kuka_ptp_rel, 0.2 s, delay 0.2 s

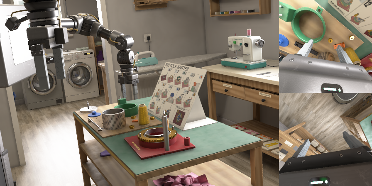R joints -15 128 14 116 -68 30 131, 396 -493 427, 0 0 -100, 0 100 0, 110. L joints 87 70 -116 90 -62 -1 -22, 428 563 124, 0 0 -100, 75 -66 0, 79. Torso joints 915. Base. Camera 676 -1294 557, -10 97 -22, 99 8 -10

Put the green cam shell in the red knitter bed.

R: PTP_REL {A1 -0.07, A2 0.00, A3 -0.01, A4 -0.10, A5 0.02, A6 0.01, A7 -0.07}
L: PTP_REL {A1 -1.21, A2 0.95, A3 -0.24, A4 -2.29, A5 1.00, A6 0.81, A7 -1.94}
L: GRIP(81.5)
